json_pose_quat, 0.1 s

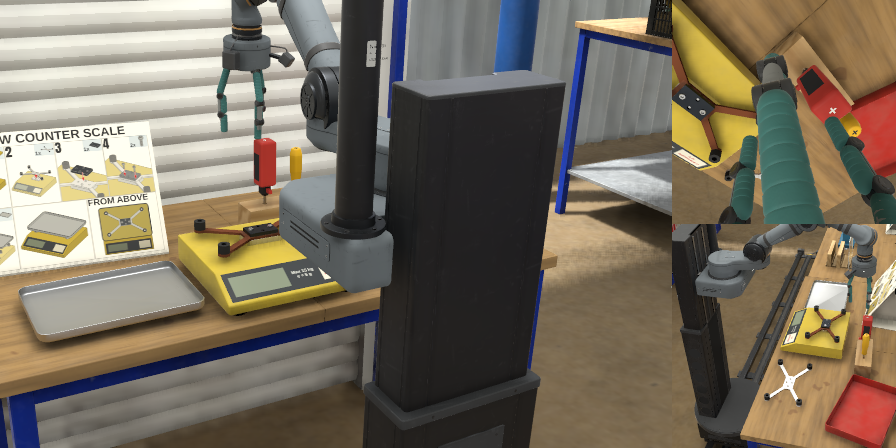R 687 1 272, 5 -2 -100, 100 6 5, 85. Base. Camera -966 716 768, 80 -46 -37, -49 -87 3
{"arm": {"position": [0.687, 0.001, 0.272], "rotation": [0.023, 0.685, 0.728, 0.011], "gripper": 0.085}, "base": [0.000, 0.000, 0.000]}

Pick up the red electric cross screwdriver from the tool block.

{"arm": {"position": [0.716, -0.031, 0.273], "rotation": [0.021, 0.649, 0.760, 0.006]}}
